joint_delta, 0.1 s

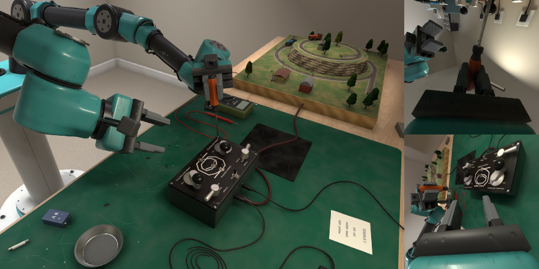R joints -1 63 37 37 47 156, 927 -160 149, 56 66 -50, 25 -71 -66, 44. L joints -3 79 32 -98 -53 58, 961 0 187, 48 -88 -2, 87 47 16, 17. Camera 1196 -489 465, -37 71 -60, 87 49 4

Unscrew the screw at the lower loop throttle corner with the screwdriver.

R500500501502499498500 L499497498495501508483
